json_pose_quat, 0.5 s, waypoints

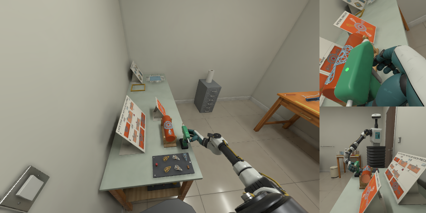R 480 -382 99, 42 84 -34, 89 -45 -3, 75, tips 15 2 124, 21 92 126, 4 91 125, -12 92 122, -28 93 108. Base. Camera 73 -36 769, 75 -27 -61, -34 -94 0
{"arm": {"position": [0.480, -0.382, 0.099], "rotation": [0.311, -0.702, -0.420, -0.483], "gripper": 0.075, "thumb": [0.015, 0.002, 0.124], "index": [0.021, 0.092, 0.126], "middle": [0.004, 0.091, 0.125], "ring": [-0.012, 0.092, 0.122], "little": [-0.028, 0.093, 0.108]}, "base": [0.000, 0.000, 0.000]}

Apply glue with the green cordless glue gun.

{"arm": {"position": [0.480, -0.382, 0.098], "gripper": 0.064, "thumb": [0.015, 0.005, 0.124], "index": [0.021, 0.085, 0.126], "middle": [0.004, 0.081, 0.125], "ring": [-0.012, 0.083, 0.122], "little": [-0.028, 0.083, 0.109]}}
